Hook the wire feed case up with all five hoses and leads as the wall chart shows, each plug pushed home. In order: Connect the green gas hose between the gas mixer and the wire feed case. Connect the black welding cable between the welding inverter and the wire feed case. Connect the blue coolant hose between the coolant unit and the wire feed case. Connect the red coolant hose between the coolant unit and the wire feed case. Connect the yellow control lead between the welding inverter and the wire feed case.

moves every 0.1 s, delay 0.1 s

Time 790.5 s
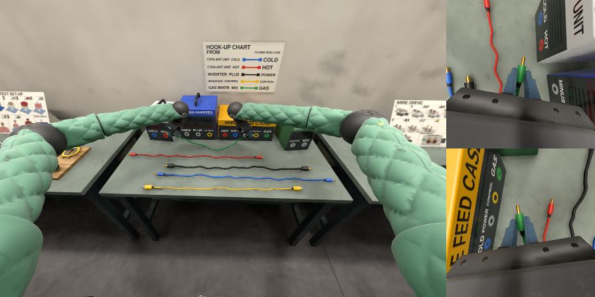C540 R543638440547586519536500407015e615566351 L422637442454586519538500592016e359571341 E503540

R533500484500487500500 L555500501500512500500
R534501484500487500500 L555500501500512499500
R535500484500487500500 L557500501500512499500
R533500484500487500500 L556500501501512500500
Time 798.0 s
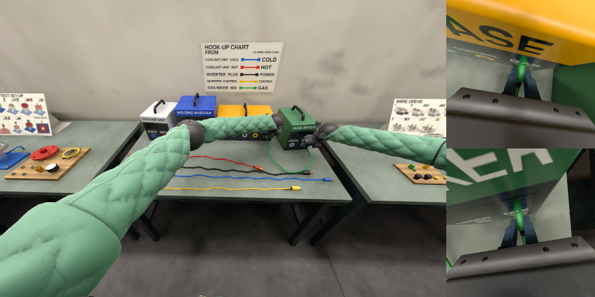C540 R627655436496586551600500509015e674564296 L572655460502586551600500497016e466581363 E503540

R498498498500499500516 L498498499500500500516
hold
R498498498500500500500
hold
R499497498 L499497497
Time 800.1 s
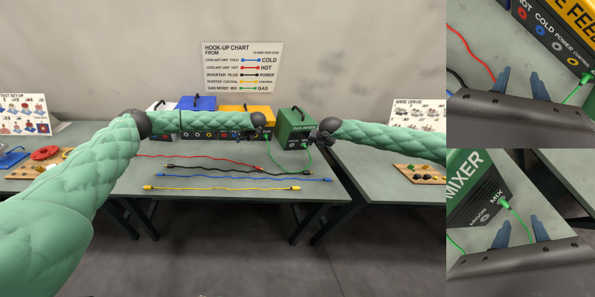C540 R629638416526586544586501449042e680558287 L523638429476586545588499548043e416572366 E503540

R491501484499516500500 L444502484499488500500
R490503484499516500500 L442503484499487500500
R489504484500515499500 L444502484500487500500
R490505483500516499500 L445503484500488500500
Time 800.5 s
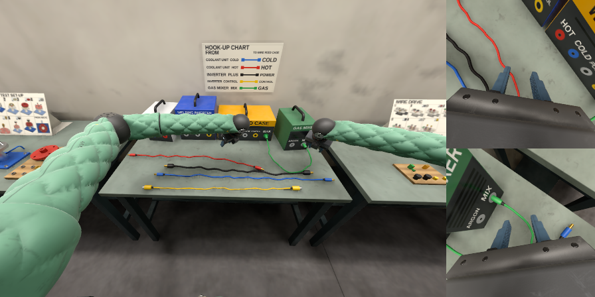C540 R626638410535586536571501430042e679559290 L499639423469586539578500563043e397574361 E503540

R489505483500516500500 L444502484500487501500
R488504484500516500500 L445502484499487501500
R490505484499516500500 L446502484499488500500
R490505484499516500500 L445502484500488500500
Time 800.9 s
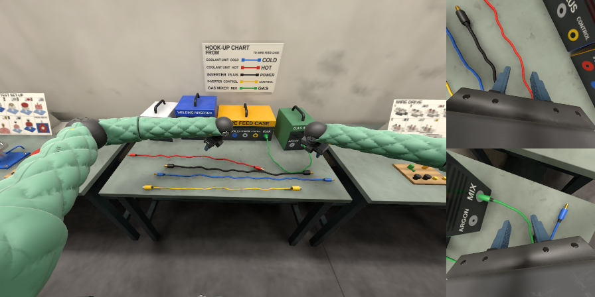C540 R622641403543586527552501415042e677561294 L476641416461586533565500576043e379574354 E503540

R490506484500515500500e490505516 L445502483500487500500
R491507484500516500500 L445503483499487500500
R492508484500516500500 L445504483499487500500
R492510485500516500500 L447505484500488501500
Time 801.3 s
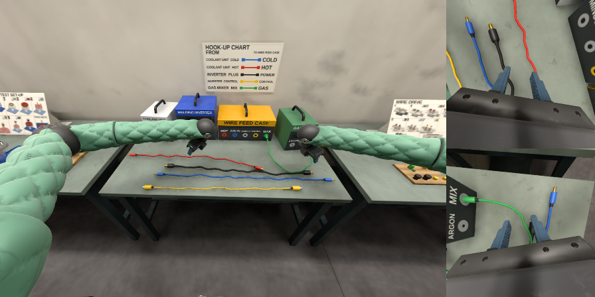C540 R618644396548586516531500405042e675563298 L453642409457587525550500587043e362575344 E503540

R492511486500516500500 L452511484500488501500
R493511486500516500500 L459518486500489500500
R495511487500514500500 L471519489500491500500
R496509490500512500500 L483515493500494500500
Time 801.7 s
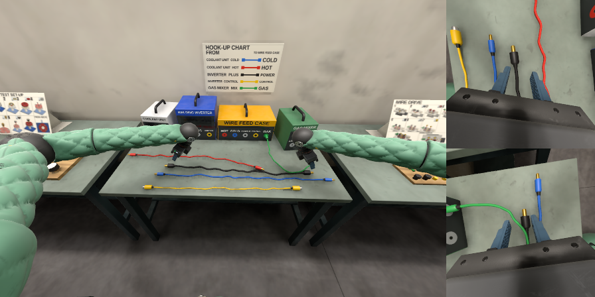C540 R616650390550586504507501400042e673567301 L433647403453586517533500594043e350576334 E503540

R497506493 L491509495
R499501497499502500500 L497502498500499500500
hold
L500498499
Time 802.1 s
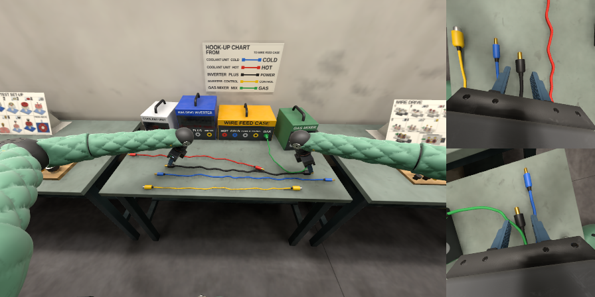C540 R615653388550586498496500400042e673569302 L428652401452587514528500596043e347578331 E503540

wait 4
R500499500 L500500500
hold
hold
hold
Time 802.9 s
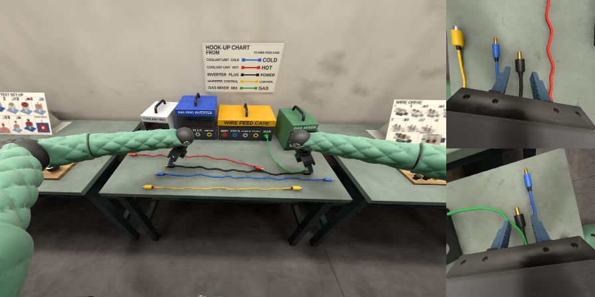C540 R615653388550586498496500400042e672569302 L428652402452586514528500596043e348578331 E503540

L495504501500493500503
L491511502500487500500
L490515502500484499495
L491515502500484499500
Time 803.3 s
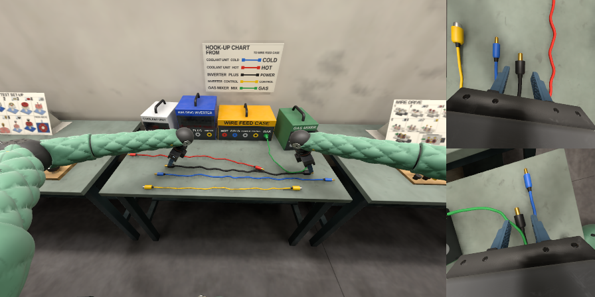C540 R615653388550586498496500400042e672569302 L426655402451586509519500598046e348580332 E503540

L493514501500490499500
L496514500500496500500
L498514499
L499512499
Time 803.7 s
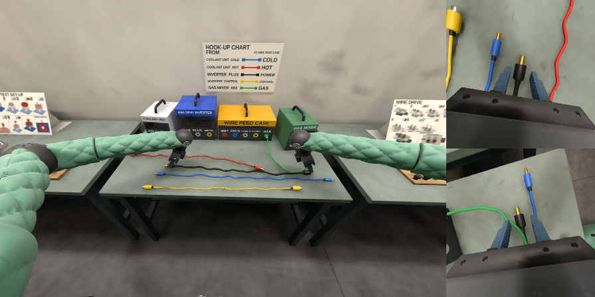C540 R615653388550586498496500400042e672569302 L424661403451587501503501600040e350584331 E503540

L499507499
hold
hold
L500498499500499500460
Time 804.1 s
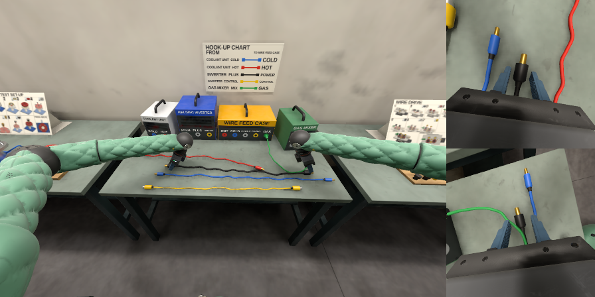C540 R615653388550586498496500400042e672569302 L424665403450587501503501600040e350586331 E503540

hold
hold
L499499499
hold
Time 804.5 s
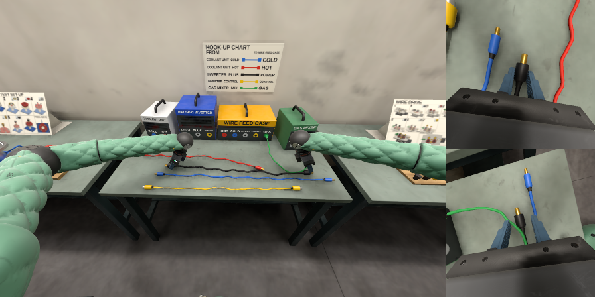C540 R615653388550586498496500400042e672569302 L424665403450587501502501600025e350586332 E503540

hold
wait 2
R490496500 L498488499
R479493501501501500500 L495477500
R467490502 L486467501501501500500
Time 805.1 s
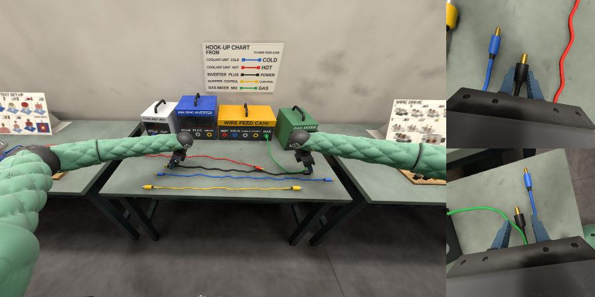C540 R613652388550586498496500400042e672569303 L423664403450587501502501600025e350585331 E503540

R459489503 L475464501
R454487504500501500500e474502533 L465464501500502500500
R453487504e473500533 L459468502
R453490504500501501500 L455474503500501500500
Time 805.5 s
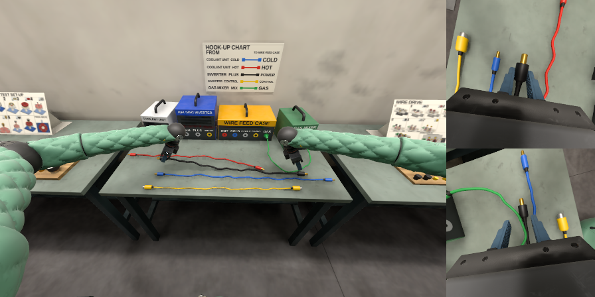C540 R598649390550586498494501400042e665570312 L414650404450587502504500600025e342577326 E503540

R455496503e469500533 L453480503500501500500
R460505503500501500500e468495533 L453483503500502500500
R468511503500501500500e472499527 L456484503
R479513501 L467486502501501500500
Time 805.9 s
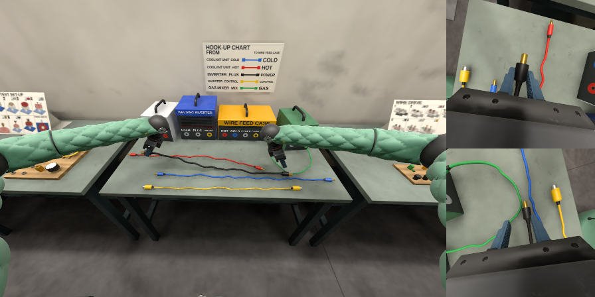C540 R579648392550587497493501400042e654568325 L394641405451587503507500600025e333571316 E503540

R488512500 L479490500
R495507500 L491493499
hold
L501498499
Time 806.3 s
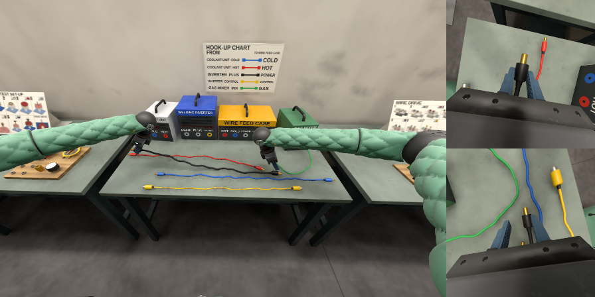C540 R572653392550587496493500400042e649570330 L384637406451587504507499600025e329568310 E503540

hold
hold
R500509494500501500497
R499519490500502500500
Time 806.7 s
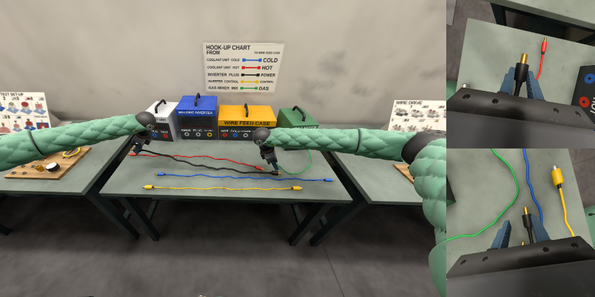C540 R572653392550587497493500400042e649570330 L384637406451587504507499600025e328568310 E503540

R500522490500502500507
R500518494
R500516497
R500514498
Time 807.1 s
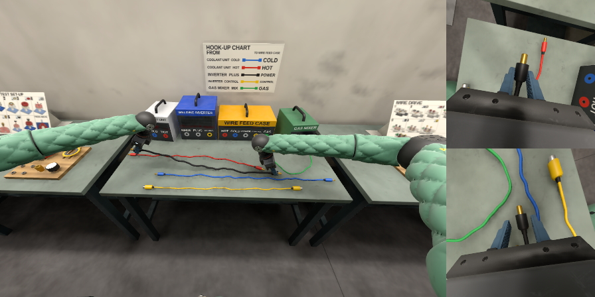C540 R572661389550587495490500400039e648575329 L384637406451587504507499600025e328568310 E503540

R501508499
R501502499
hold
R501499499500500500461
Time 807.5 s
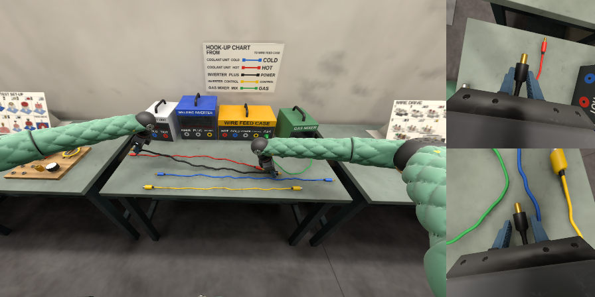C540 R572665389550587495490500400039e647577329 L384638406451587504507499600025e328568310 E503540

hold
hold
hold
hold
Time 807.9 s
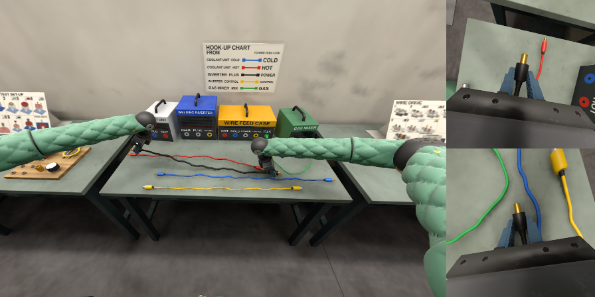C540 R572666389550587495490500400024e647577330 L384638406451587504507499600025e328568310 E503540

hold
hold
hold
R502499499
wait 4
R499488499 L506498508500505500500
R497477500500499500500 L511497518500509500500
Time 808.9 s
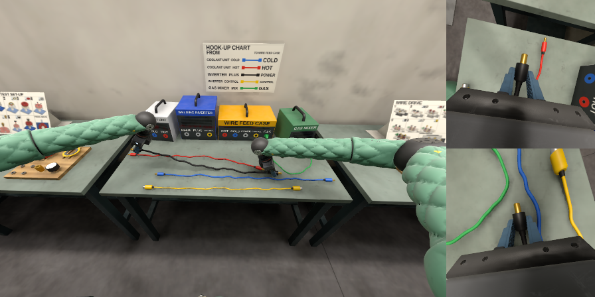C540 R572666389550587495490500400024e647577329 L384638406451587504507499600025e328568310 E503540

R495468505500493501500 L517497525500512500500
R493464509500486501500 L520497530500515500500
R493461511500482500500 L522497533500517499500
R492462512500481500500 L522497533500517499500
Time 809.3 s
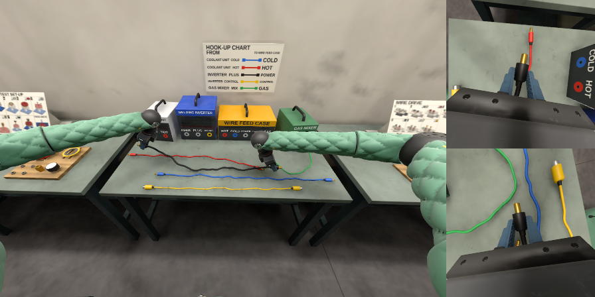C540 R570654391549587500501500400024e648571330 L390637416452587512524500597025e333569316 E503540

R493467516500482500500 L523497531500517500500
R494473521500482501500 L524498529500516500500
R496480527500482501500 L526498528500517499500
R497486531501482501500 L527499526500517499500
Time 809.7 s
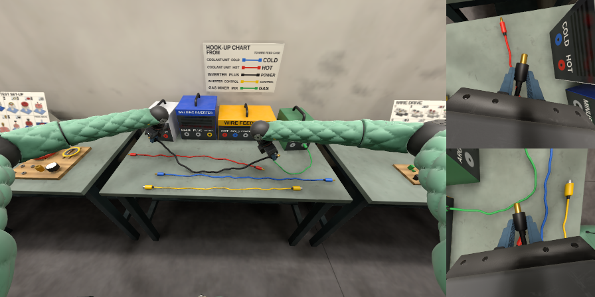C540 R567640399548587514528500404024e648562331 L399637431456587523547501588025e340569324 E503540

R498492534501482500500 L528499522500516499500
R498495538500482500500 L531500519500516499500
R498498540500482501500e487496510 L532500516500516500500e520500519
R498499540501481501500 L533501514500517500500
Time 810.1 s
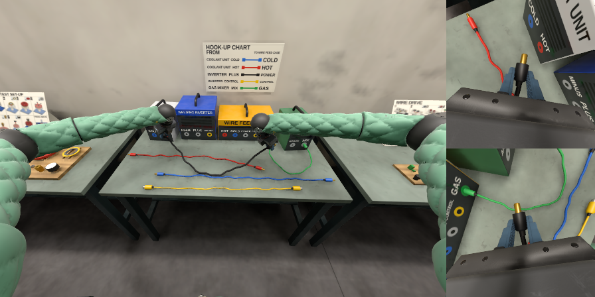C540 R565637414542587526552500415024e646558333 L411638441464588532567501574025e346569330 E503540

R496499538501481501500 L535500512500517499500
R493499536500481501500 L537502509500517499500
R488500532500482501500 L537502506500516500500
R482502529501482500500 L539503504499516500500
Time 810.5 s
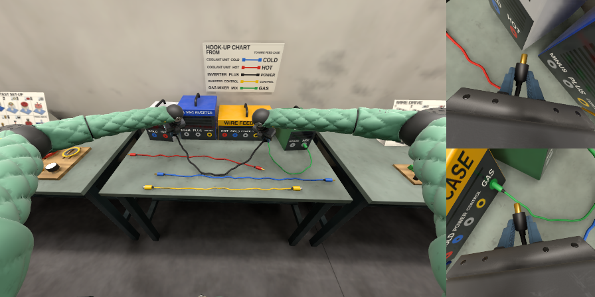C540 R563637431533587536574500433024e642557335 L425639447473588540584501555025e351569335 E503540

R475504524501482500500 L540503503499516499500
R471506520500482501500 L539503503500516499500
R466507516500482501500 L539503503500516499500
R465509513500482501500 L537505503500516499500
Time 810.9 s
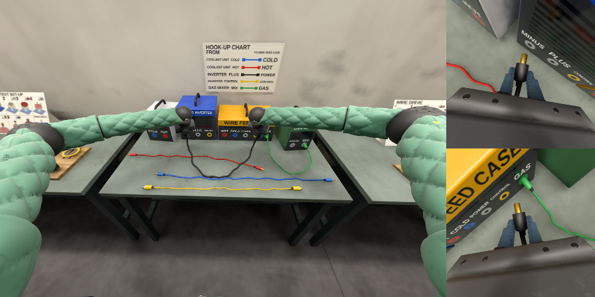C540 R553639442522587544589500455024e636558340 L442642449484588544594501533025e358571340 E503540

R470514511500482501500 L529512502500516500500
R476520509500481501500 L520520503499517500500
R486525507500482500500 L511524504499515499500
R494528506501484500500 L506524505500513499500
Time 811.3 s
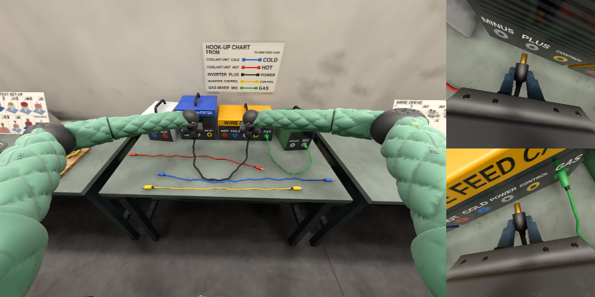C540 R540646448509587548598500481024e629562344 L454648450495589546600501509025e363573343 E503540

R500523507500490501500 L502518506500508500500
R501513508 L501510507
R501504506 L500503505
hold
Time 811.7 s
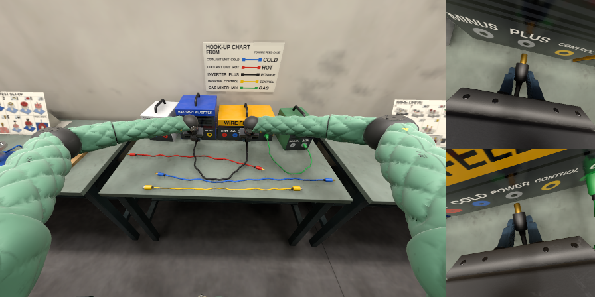C540 R538656452501587549600501496024e628567344 L456656454501589546600501496025e364577344 E503540

hold
hold
hold
hold
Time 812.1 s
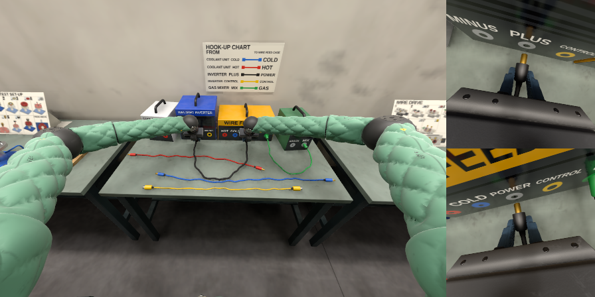C540 R538656452501587549600501496024e627567344 L456657454501589546600501497025e365577344 E503540

hold
hold
L502498498
hold
hold
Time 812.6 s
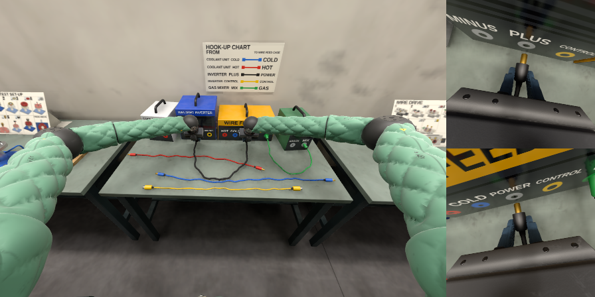C540 R538656452501587549600501496024e627567344 L456657454501589546600501497025e365577344 E503540

hold
R500498501501500499500 L501497502
R500498507502500499500 L501497508501499499500
R500498511 L501497512502498499500
R501498512501500500500 L501498513
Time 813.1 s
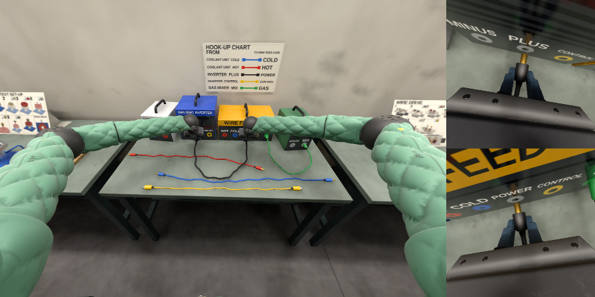C540 R538656455502587550600500496024e626567345 L456656457501588547600500498025e366577345 E503540

R502498512 L501498513
R502498512 L500497514
R501498512
R501498510 L500498511
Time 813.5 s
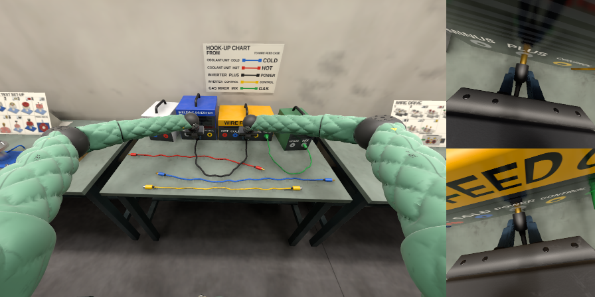C540 R538656461502587550600500496024e623568348 L456656460501589545600500498026e369578348 E503540

L500499509
R501498506 L500499508
R502498507 L500499508503500500500
hold
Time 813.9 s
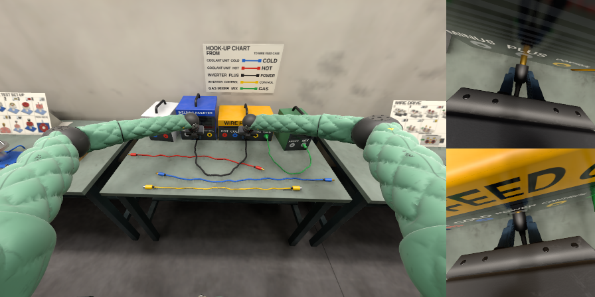C540 R538656462502587550600500496024e622569349 L456656461501589545600500498025e369578348 E503540

R502498505
R502498505 L501499508
R502498506 L501499507
R502498507
hold
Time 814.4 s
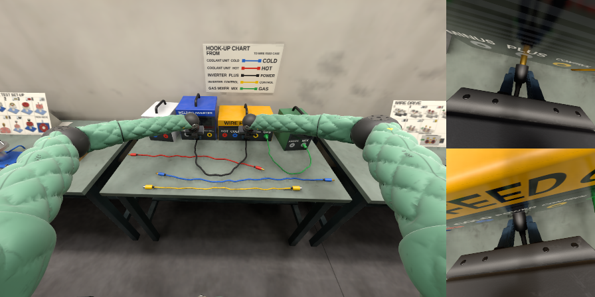C540 R538656463502587549600500497024e621569349 L456656461501589546600500498025e369578348 E503540

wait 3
R501499500501500500500
R502498501
R502498499
R501498498501500500500
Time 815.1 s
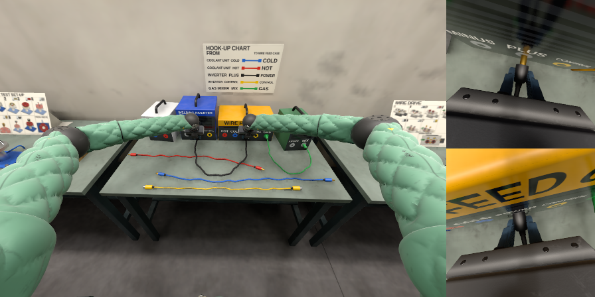C540 R538656462502587550600500497024e622568349 L456656460501589546600500498025e369578348 E503540

hold
hold
R501498498501500500515 L499499503
L499499499
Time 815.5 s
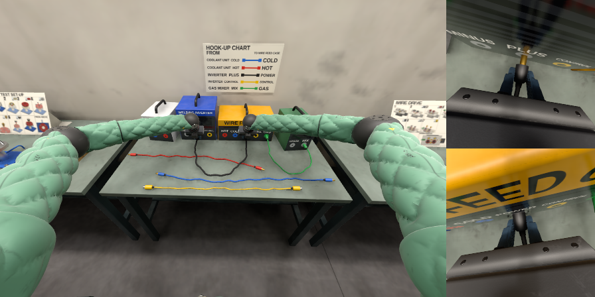C540 R538656462502586550600500497024e622568348 L456656460501589546600500498025e368578347 E503540

R501498498500501500500 L499499494503500500500
R501497498 L499498490
L499497488
L500496488
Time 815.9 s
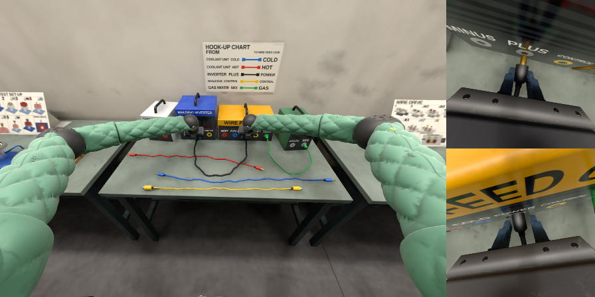C540 R538657461502586550600500496039e622568346 L456657457501587548600500498025e366578344 E503540

hold
L501498496
hold
hold
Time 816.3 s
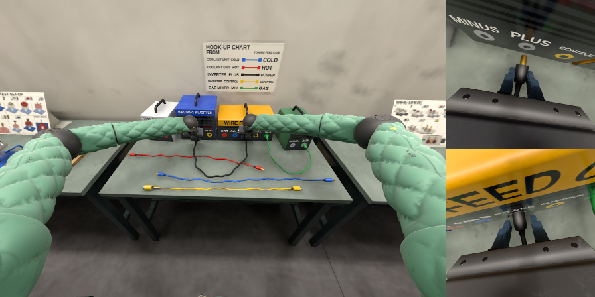C540 R539656461502586551600500496039e623568347 L456656455501587549600500498025e364578343 E503540

hold
hold
hold
hold
L501498502502500500500
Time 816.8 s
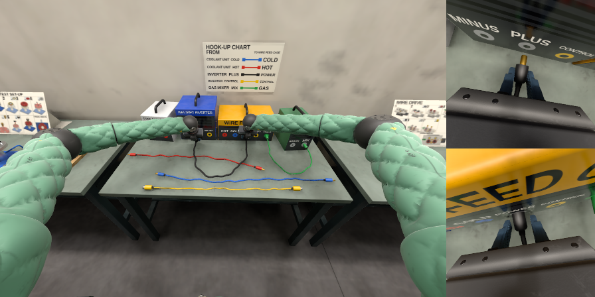C540 R538656461502586551600500496039e623568347 L456656454501587549600500498025e364578343 E503540

L501498508504500500500
L501498512504500500500
L502497514
L502497514
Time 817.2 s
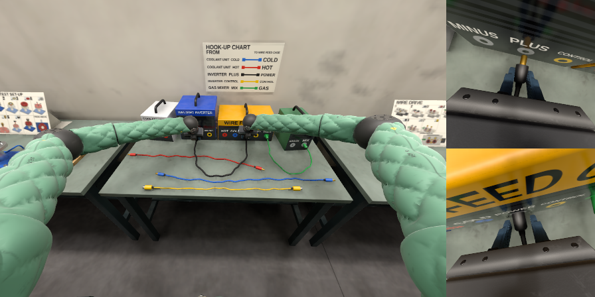C540 R539656461502586551600500496039e623568347 L456656458501585552600500498025e365578344 E503540

L501498513
L501498512
L501498508
hold
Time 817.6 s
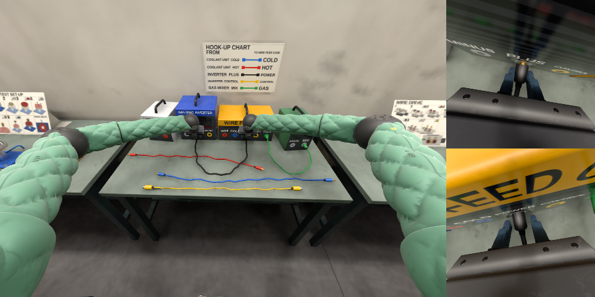C540 R538656461502586551600500496039e623568347 L456656463501585552600500498025e368579346 E503540

L500499505
L500499504
L500499504
L501499504
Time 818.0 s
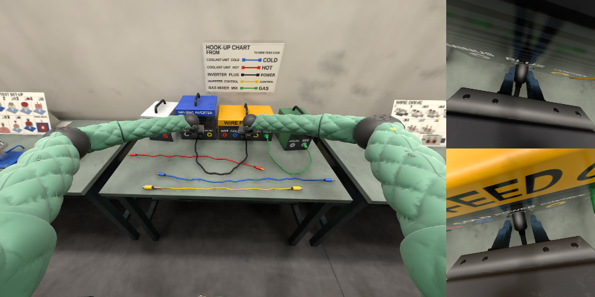C540 R538656461502586551600500496039e622568347 L456656464501585552600500498025e369579347 E503540

L501499505
L501499506
hold
hold
